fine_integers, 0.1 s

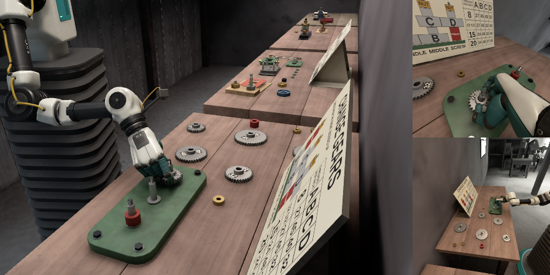R 500 -478 902, 41 12 -90, 29 -96 0, 13, tips 19 27 107, 19 65 109, 6 45 63, -10 43 56, -22 42 51. Base. Camera 659 -1182 1354, -8 90 -44, 100 8 -3
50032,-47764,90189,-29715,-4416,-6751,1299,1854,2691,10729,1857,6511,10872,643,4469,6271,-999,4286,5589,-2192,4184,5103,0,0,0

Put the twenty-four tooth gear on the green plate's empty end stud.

50013,-47759,89883,-29709,-4407,-6759,0,1987,4910,9565,2248,4330,9454,644,4449,6334,-1009,4310,5566,-2155,4189,5117,2,6,1
